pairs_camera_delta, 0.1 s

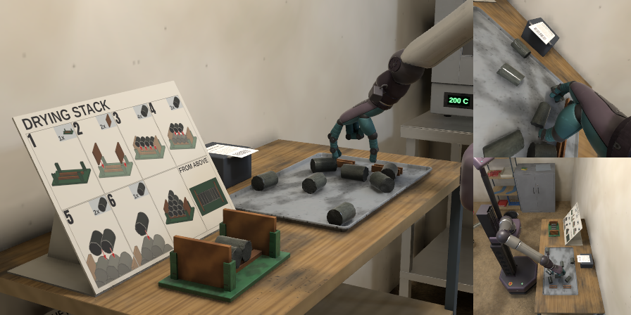R 267 -7 1785, 5 95 31, -85 -12 51, 72, tips 15 3 124, 23 91 126, 6 90 125, -10 40 66, -21 39 59. Base. Camera 502, -1 -97 -25

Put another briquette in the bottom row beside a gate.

position x=+0 y=+17 z=+6 rotation rx=+0.3 ry=+0.4 rz=+0.4 grip=-9 thumb thumb_x=+0 thumb_y=+4 thumb_z=+0 index index_x=+0 index_y=-3 index_z=+0 middle middle_x=+0 middle_y=-4 middle_z=+0 ring ring_x=+0 ring_y=+0 ring_z=-1 little little_x=+0 little_y=+0 little_z=+0 | base forward=+0 left=+0 turn_left=+0.0
